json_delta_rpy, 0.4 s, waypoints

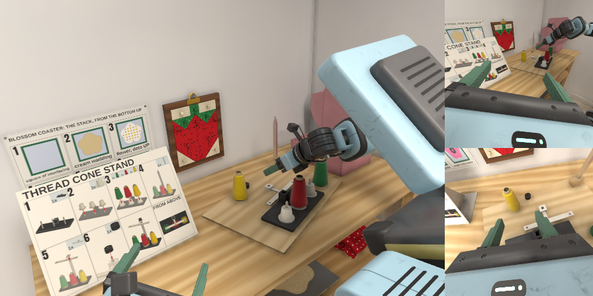R 667 -63 168, 77 12 -62, 16 -99 0, 65. L 406 425 266, 72 -69 -7, -68 -68 -27, 110. Base. Camera 25 543 633, 77 -49 -40, -56 -82 -8

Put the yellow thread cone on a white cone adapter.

{"right": {"position": {"x": 97.0, "y": 52.0, "z": -30.6}, "rotation": {"roll": -0.3, "pitch": 1.6, "yaw": -8.2}}, "left": {"position": {"x": -0.1, "y": 0.1, "z": -0.2}}, "base": {"forward": 0.0, "left": -0.1, "turn_left": 0.0}}
